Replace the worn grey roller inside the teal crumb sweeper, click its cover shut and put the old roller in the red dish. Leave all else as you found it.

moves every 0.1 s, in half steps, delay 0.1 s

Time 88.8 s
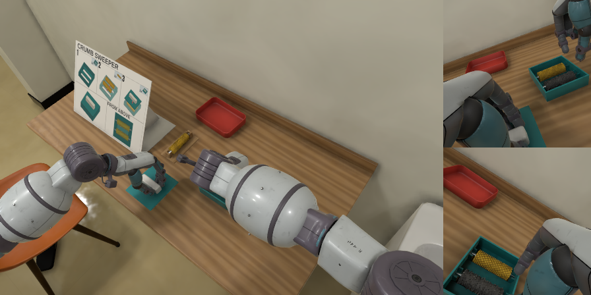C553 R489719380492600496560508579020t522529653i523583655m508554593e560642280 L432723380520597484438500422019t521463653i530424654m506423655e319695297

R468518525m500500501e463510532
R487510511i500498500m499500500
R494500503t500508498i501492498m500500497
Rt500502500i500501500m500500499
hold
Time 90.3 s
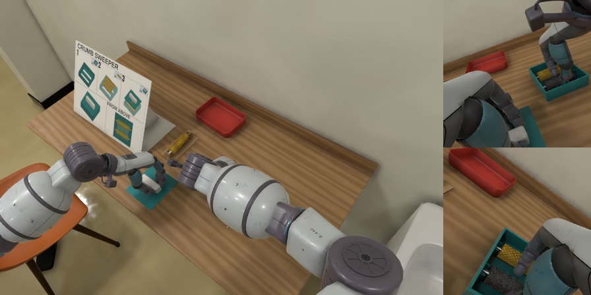C553 R482734385495600493560508579014t521533653i523581654m509554593e550649288 L432723380521597484438500422019t521463653i530424654m506423655e319695298

Rt500499500i499505501
Ri499506501
Rt500498500
Rt500499501i499503501
R500508500i500498501
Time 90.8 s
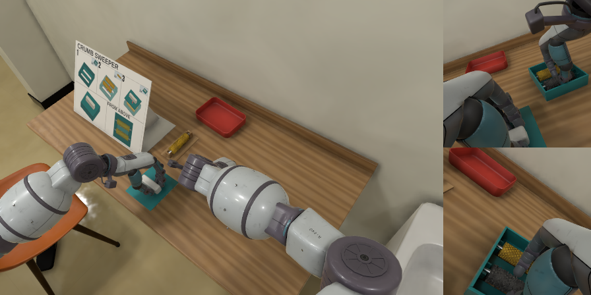C553 R482735385495600493561508579012t521534653i523580654m509554593e549649288 L432723380520597484438500422019t521463653i530424654m506423655e319695297

R500502500500500500500
Ri500496500
Rt501505499
Rt501512497i501492497m500500497
Rt502518496i502487496m500499496
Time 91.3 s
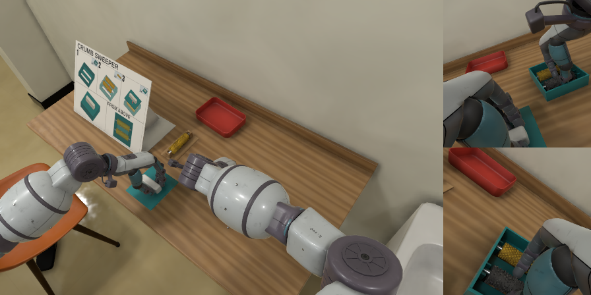C553 R482735385494600493561509579013t521533654i523577655m509554593e549649288 L432723381520597484438500422019t521463653i530424654m506423655e319695298

R500504500t502519495i503484495
R500502500m500500496
R500490500m500500496
R500474500m500500496
R500452502m500500496
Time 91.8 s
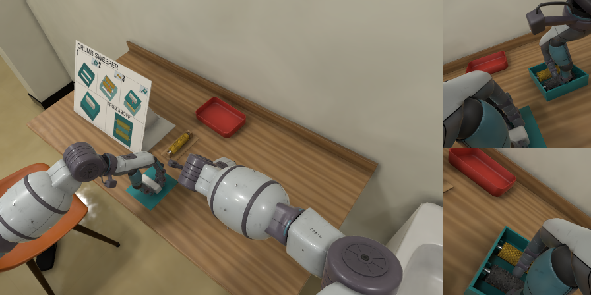C553 R482734385495600493561508579010t521536653i524577655m509554587e550649288 L432723380520597484438500422019t521463653i530424654m506423655e318695298

R502440504e511468505
R510438517506500495500m500500496e507464507
R520446534509500491500e501468510
R534470557515500486500m500500497e493482513
R546492574520502484500e486494518
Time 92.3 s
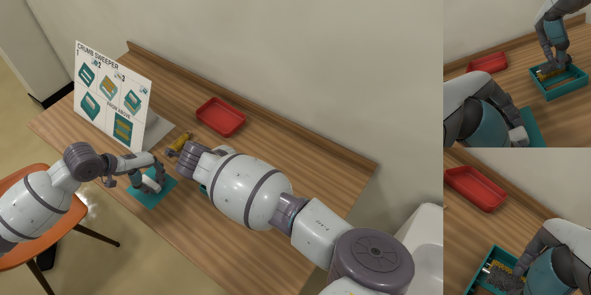C553 R484720389498600497561503579009t521536653i524577655m509554582e551642289 L432722380521597484438500422019t521463653i530424654m506423655e319695297

R550506581524502481500m500501498e480502518
R551504585526500481500e476504519
R551504583526500479500e472506519
R548512578524500479500e468514519
R536532561520500484500e467524515
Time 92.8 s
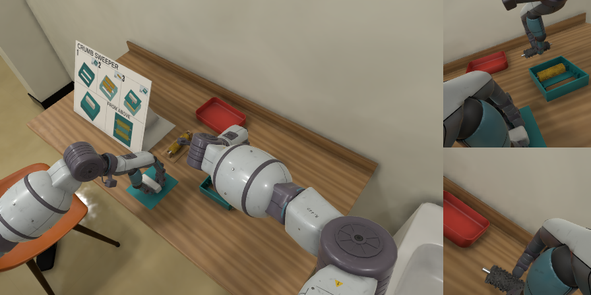C553 R496720408512598515560481577010t521536653i524577655m509555579e546641294 L432722381520597484438500422019t521463653i530424654m506423655e319695298

R526552542515500490500e469532509
R512564519e474536505
R505558506504500498500e480532500
R500544498e484526500
R498530498e490516499
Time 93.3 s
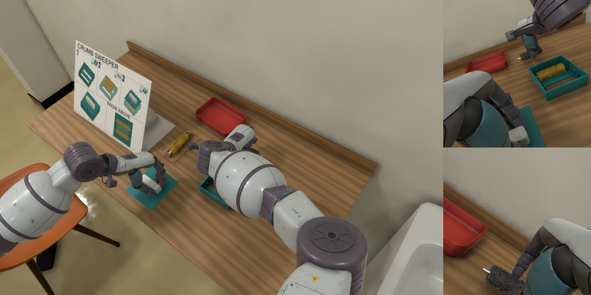C553 R504732421521594526558466574010t521536653i524577655m509555579e538649296 L432723380520597484438500422019t521463653i530424654m506423655e319695298

R500514500
hold
hold
hold
hold
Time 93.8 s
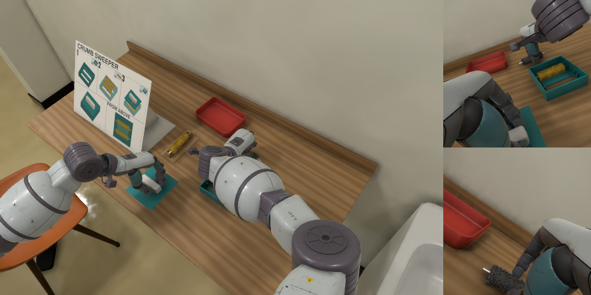C553 R503735421521594527558466574010t521536653i524578655m509555579e537651296 L432723380521597484438500422019t521463653i530424654m506423655e319695297

hold
Rt502509498i501492498
Rt500499500i500499500
R500498500i500501500
R500496500t500499500
R500484500i500501500
R500466500t500499500
R498442500t500495500i499506500m500500502
R494430501500496500500t501494500i499508500m500499507e524460500
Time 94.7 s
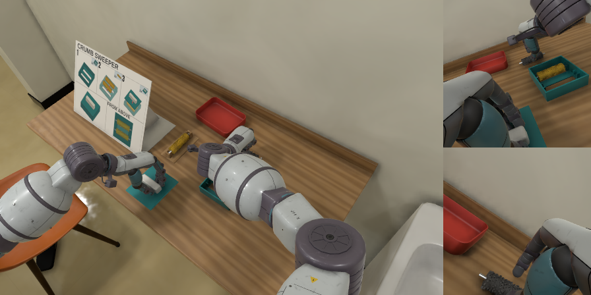C553 R503730421521594527558466574013t521534653i524579655m509555579e539649296 L432723381521597484438500422019t521463653i530424654m506423655e319695298

R482434504500484500500m500498509e526458497
R469450507500472500500i499503500m500499509e527464493
R461472508500466502500m500501507e523478492
R457488508502464502500e519486492
R457494508502462502500e515490492
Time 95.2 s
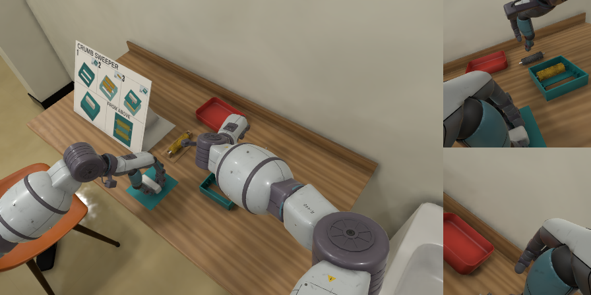C553 R496717422515594531542465584022t522528653i523587655m509554591e545640295 L432723380521597484438500422019t521463653i530424654m506423655e319695297

R457496508502462502500m500500502e513490493
R457496508502462502500e512488495
R457496508502462502500e508488497
R457494510502462502500e506488499
R457496510502462502500e502486502
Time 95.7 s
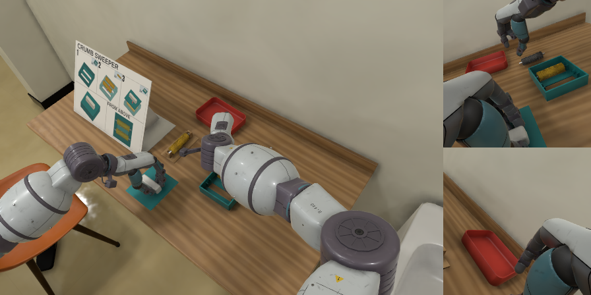C553 R485716424505593536515464592022t522528653i523587655m509554593e548637294 L432723380520597484438500422019t521463653i530424654m506423655e318695297

R455500509502462502500e499486506
R455496511502460502500
R455494511502460502500
R455496511502462502500
R455496511502462502500
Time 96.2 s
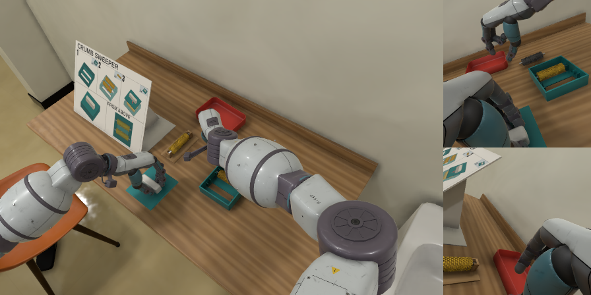C553 R472715427491593537480462590022t522528653i523587655m509554593e546633296 L432723380520597484438500422019t521463653i530424654m506423655e319695298

R457494512500462502500
R455496513500462502500
R455494513502462502500
R455496511502462502500
R457494512502462500500
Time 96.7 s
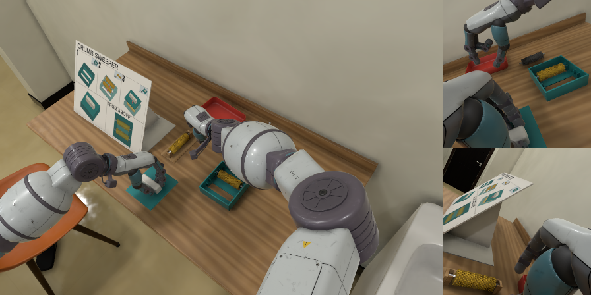C553 R459714429478592533451460577022t522528653i523587655m509554593e537623304 L432723380520597484438500422019t521463653i530424654m506423655e319695298

R457494512500464500500
R457498510500464500500e435500531
R463516510500468500500e444534522
R473538507500476500500e451556513
R484544502500486502500e466558505
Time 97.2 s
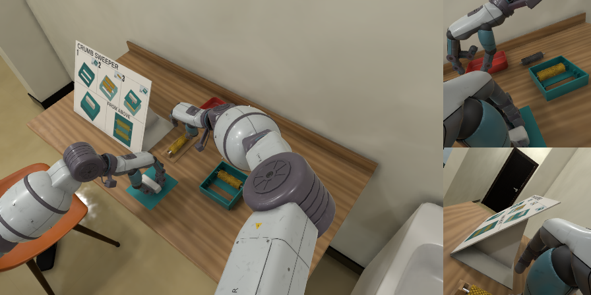C553 R448716431469592525429460558022t522528653i523587655m509554593e521620312 L432723380520597484438500422019t521463653i530424654m506423655e319695298

R494532503e484540500
R502518500e494520499
Re498510498
hold
hold
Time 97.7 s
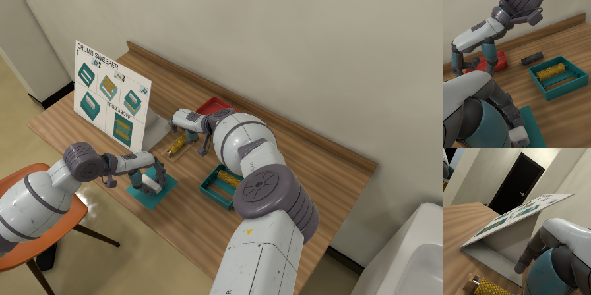C553 R447721432467591524427459555022t522528653i523587655m509554593e516629313 L432722381521597484438500422019t521463653i530424654m506423655e319695298

hold
hold
R498508502
R494524503500500498500
R490538503
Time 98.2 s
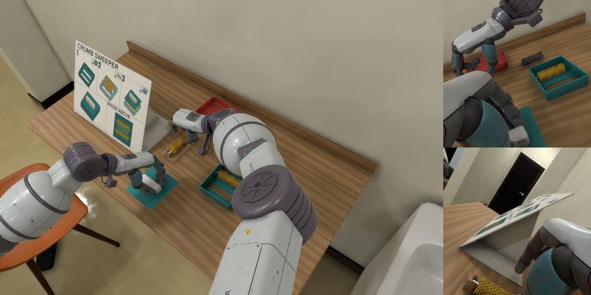C553 R447723432467591524427459555022t522528653i523587655m509554593e516630313 L432723380520597484438500422019t521463653i530424654m506423655e319695298

R488540505
R490538505502502500500
R490534505
R495524507
R494518505
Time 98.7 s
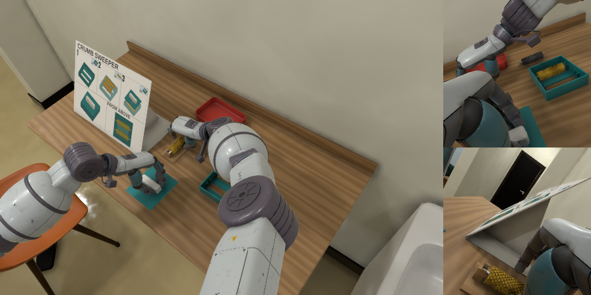C553 R444732433468591525427459555022t522528653i523587655m509554593e509639313 L432723380520597484438500422019t521463653i530424654m506423655e319695297

R494512503
hold
Lt501483495
hold
Rt499501500i500497500
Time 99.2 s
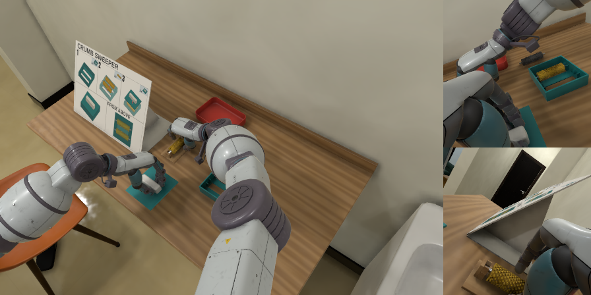C553 R443734434468591525427459555021t522529653i523587655m509554593e506641313 L432723380520597484438500422019t521463653i530424654m506423655e319695297

Rt500504500i501493500
R500502500t500504500
Rt500504500i501493499
Rt500504500i500498499
hold
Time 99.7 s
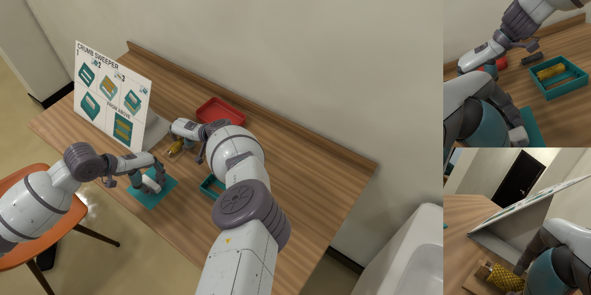C553 R443734434468591525427459555014t522533653i523580655m509554593e506642313 L432723380521597484438500422019t521463653i530424654m506423655e319695297

Rt500499500i500499500
Rt500504499i501493499m500500498
Rt501509497i502488497m500499496
Rt501513497i502486496
R500498500m500500496
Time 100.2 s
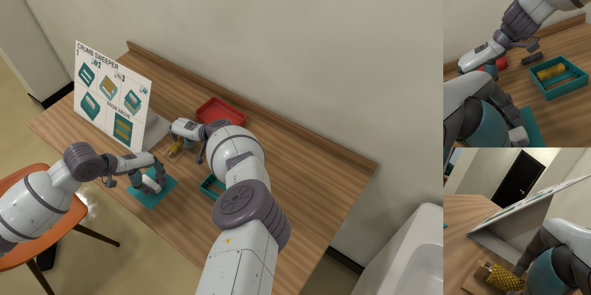C553 R443734434468591525427459555011t522535653i524578654m509554591e506642313 L432723380521597484438500422019t521463653i530424654m506423655e319695297

R500486500t501513497m500500496
R500468500m500500496
R502446500498502500500i502488497m500500496
R505436493498504500500m500500496
R516442478494514499500
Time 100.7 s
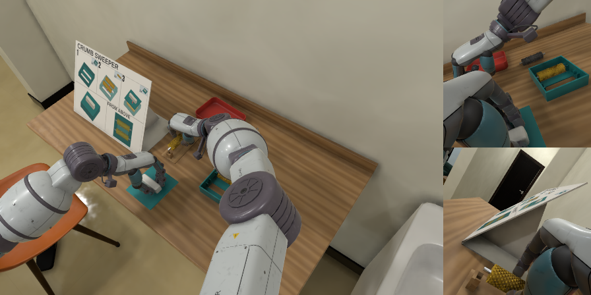C553 R443726434468592525428460556010t521535653i524577654m509554585e510636314 L432723381521597484438500422019t521463653i530424654m506423655e318695298

R526456461490524499500m500500496
R535472450488530499500
R537488446488532499500
R537496444488534499500m500501498
R537496444486534499500 Lt503483495
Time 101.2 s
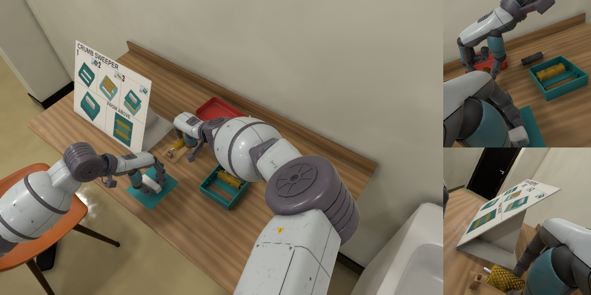C553 R452719422475594523443466575010t521535653i524577655m509554580e529618309 L432723380521597484438500422019t521463653i530424654m506423655e319695297

R539494446486534499500
R539496446486534497500
R539498446486534497500
R537496446488534497500
R537498448488534497500
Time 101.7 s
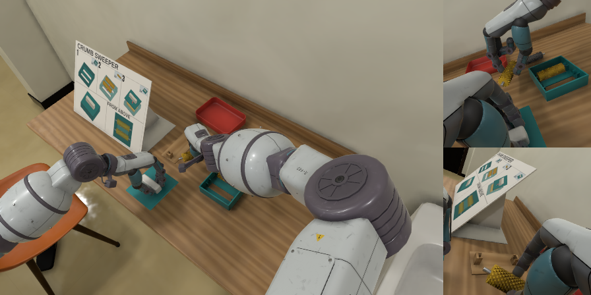C553 R463718408483597519470477593011t521535653i524577655m509555579e542609302 L432723380521597484438500422019t521463653i530424654m506423655e318695297

R535500450486534497500
R532500457486536497500
R526500461486534497500
R523506468486534497500e508500495
R519508474486534497500e506518495
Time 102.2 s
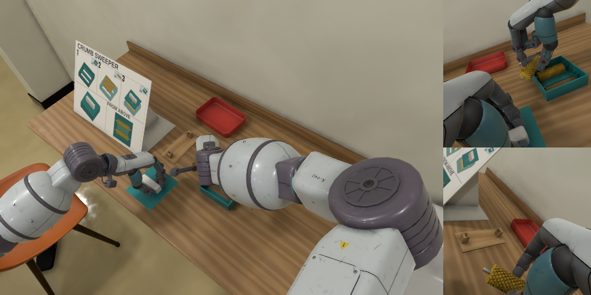C553 R472718395490599512501488599011t521535653i524577655m509555579e549604297 L432723380521597484438500422019t521463653i530424654m506423655e319695297

R516512478486536497500e496518502
R512508483488536497500e487504509
R510512483488534497500t502514497m500501500e482500516
R510514483486534497500e480502516
R513510485486534497500e480502516
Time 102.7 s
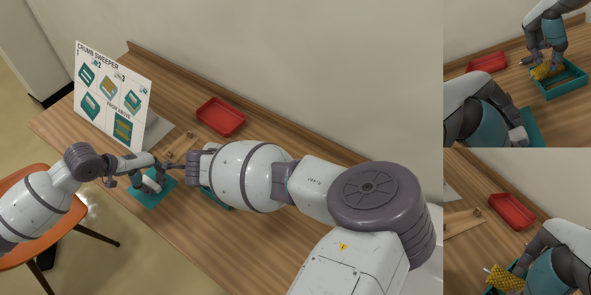C553 R476721389493600503532499595011t521535653i524577655m509555579e548607298 L432723380520597484438500422019t521463653i530424654m506423655e319695297

R515508486488534497500e479502514
R513512485488532497500e481506514
R509508487490528497500e483506512
R507506491492520499500e487504509
R504504496496512498500
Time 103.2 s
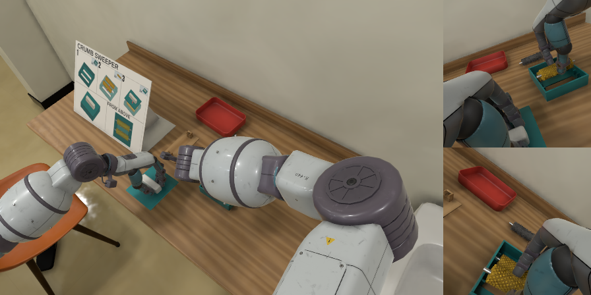C553 R480723385495600494558508581011t521535653i524578655m509556579e544608301 L432723380520597484438500422019t521463653i530424654m506423655e319695297

R502502498498506498500
hold
hold
R504508502505500506500
R510518503509500513500
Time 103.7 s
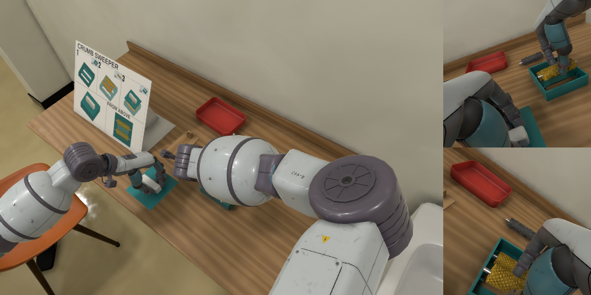C553 R480723384495600493561509579011t521535653i524578655m509556579e543608301 L432723380521597484438500422019t521463653i530424654m506423655e319695297

R514524503512502515500
R514520503512502515500t503513497
R510520499507500509500
R508520497e509512493 L498500500
R504520496e500506500
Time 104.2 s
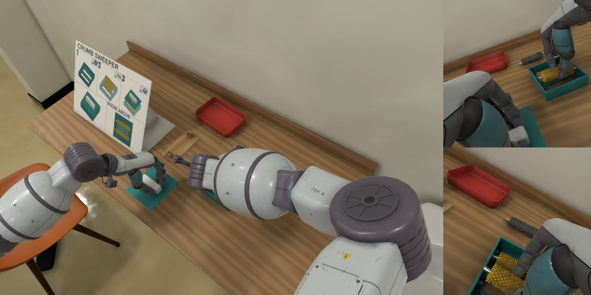C553 R483729385484599501560509579011t522535653i524578655m509556579e550614296 L432723380520597484438500422019t521463653i530424654m506423655e319695297

R506518495500500498500
R502514498495500492500
R498516500491500487500
R492516503489500487500
R494514505491500489500
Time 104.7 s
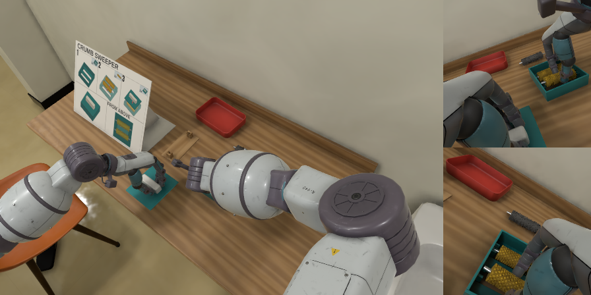C553 R483733385490599497561509579011t523535653i524578655m509556579e547616298 L432723380520597484438500422019t521463653i530424654m506423655e318695297

R496510502495500492500
R500506502
R500504500500500498500
hold
hold
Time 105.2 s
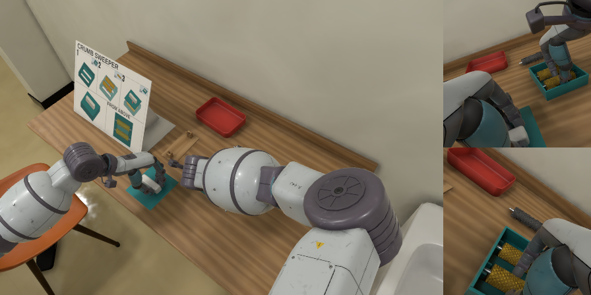C553 R483735385495600493561509579011t522535653i524577655m509556579e542617302 L432723380520597484438500422019t521463653i530424654m506423655e318695297

hold
Rt501507498i501494498
Rt499500500i500499500
Rt500499500i500501500
Rt500499500
Rt500499500i500501500
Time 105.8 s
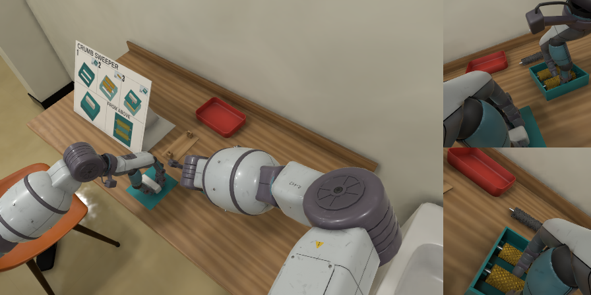C553 R483735385495600493561509579013t522534653i524578655m509556579e542617302 L432723380521597484438500422019t521463653i530424654m506423655e318695297

Ri500502500
Rt500497500i499503500
Ri499504500
Rt501496500
Ri500504500
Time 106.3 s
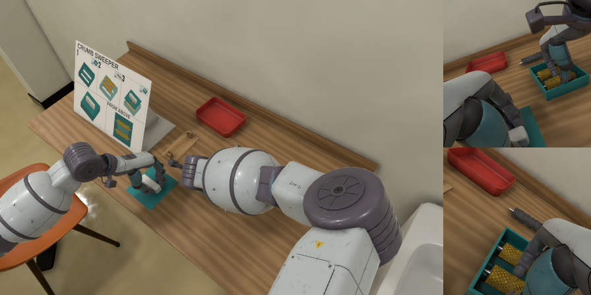C553 R483735385495600493561508579014t522533653i524579654m509556579e542616302 L432723380521597484438500422019t521463653i530424654m506423655e318695297

Rt501496500i500504500
Rt500495501i500505501
Rt500495500
Ri500506502
Ri499506501
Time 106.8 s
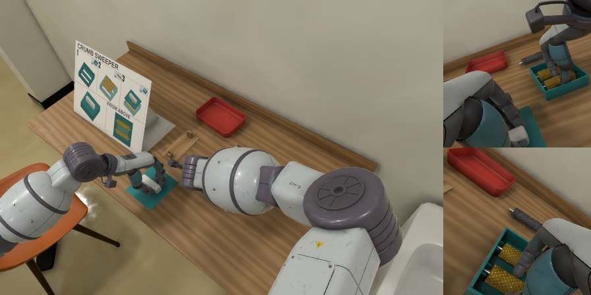C553 R483735385495600494561508579014t523533653i524579654m509556579e542616302 L432723380520597484438500422019t521463653i530424654m506423655e318695297

Rt499494501
R500500500i499507501
Rt499493501
R500490500t499493501 L508498503
R500476500t499493502e502480500 L521496506
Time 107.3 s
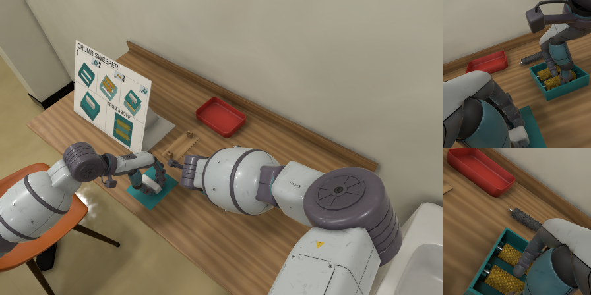C553 R483735385495600494561508579015t523532652i524579654m509556579e542616302 L432723380521597484438500422019t521463653i530424654m506423655e318695297

R502456500i499507501e508466495 L539494510
R506440495i500503501e515458490 L556492512502498502500
R520436478508500501500t500504500i500498500m500499505e539456472 L564492516
R541450448520498500500t500506499i500496499m500500507e569466447 L568492515
R559466424528496501500t500506499m500500507e591482422 L568492517
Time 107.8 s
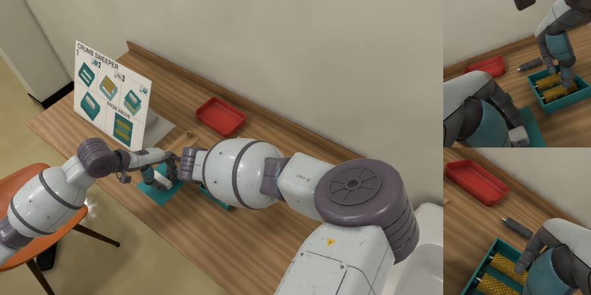C553 R484723383495600496561507579025t521526654i523587656m509556580e547608299 L442721383520597485438500421019t521463653i530424654m506423655e328697303

R567480411532496501500t500504499m500500507e599500407 L570492515502498502500
R571486408534496501500m500500503e600512395 L568490517
R571492406534496503500m500500503e595524388 L568492515502498502500
R571490408536496502500m499500503e590530378 L568490517
R571492406536496500500e583534369 L566492517502500502500
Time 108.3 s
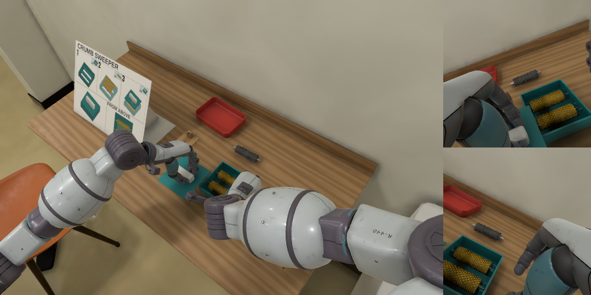C553 R501716363494597524558484580016t522533653i523583655m509555588e571608275 L460719388519597486439500420019t521463653i530424654m506423655e345699310

R567492411534496501500e574548360 L566490517502498502500
R560494420530496501500m500500502e565562351 L566490515504498502500
R547500433524496502500e548566362 L558496512
R536498454518498500500e531554390 L541494512
R522496476510498501500e515534428 L525494508
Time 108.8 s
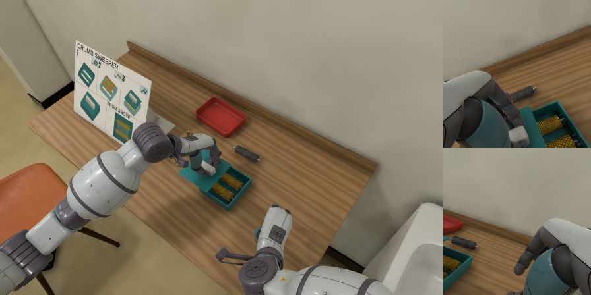C553 R516714344492587548556464575016t522533653i523583655m508555592e589620240 L476718392518598487440500420019t521463653i530424654m506423655e361698316

R509502489 L508502503
R500500498502500500500
hold
hold
L509500493502500500500
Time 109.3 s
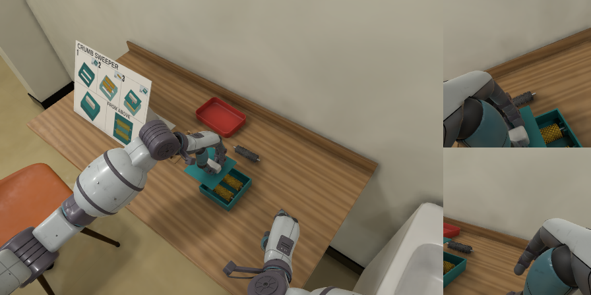C553 R520713340491584554556460573016t522533653i523583655m508555593e591625231 L480717394518598488440501420019t521463653i530424654m506423655e364697317

L518504484504500500500
L529508473506500497500
L533510468508500495500
L537512464510502495500
L535516466508502497500
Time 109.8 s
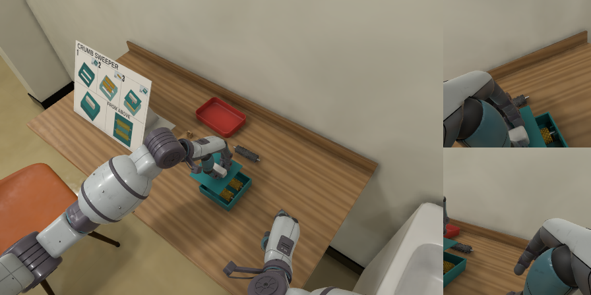C553 R520713340491584554556460573016t522533653i523583655m508555593e591625231 L485718390519598491440504420019t521463653i530424654m506423655e366700315

L524520477506502497500
L511524491
L502526498
L500520500
L496512496
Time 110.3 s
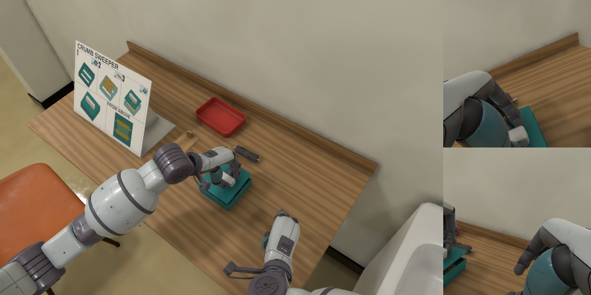C553 R520713340491584554556460573016t522533653i523583655m508555593e591625231 L491724384522598495439510421019t521463653i530424654m506423655e368704310

L495504490500500502500
L497502492497498506500
L502504496493498513500
L506504499495500511500
L508500497
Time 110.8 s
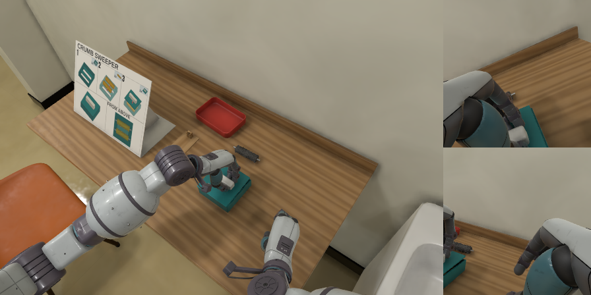C553 R520713340491584554556460572016t522533653i523583655m508555593e591625231 L490726383517598493440505420019t521463653i530424654m506423655e369703311

L506502495
L504500496
L502502498496500498500
L502504500494500499500
L500506504494500499500
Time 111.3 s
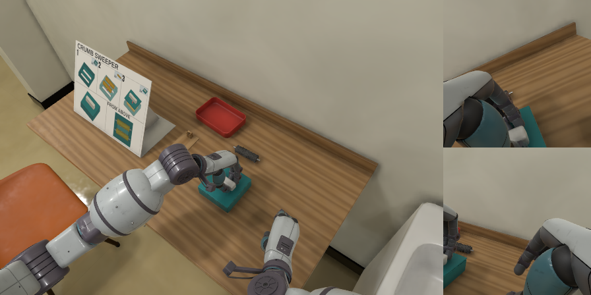C553 R520713340491584554556460573016t522533653i523583655m508555593e591625231 L492726382516598491439503421019t521463653i530424654m506423655e371703311

L500508502496500496500
L498506502
hold
hold
hold
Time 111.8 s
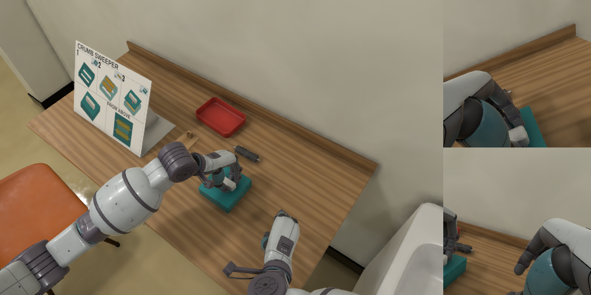C553 R520713340491584554556460573016t522533653i523583655m508555593e591625231 L492727383518598488439501421019t521463653i530424654m506423655e371703311

L500514500
L500524500
L500532500
L500538500498500502500t501484496i500511497m500506498
L500542500
L500546500
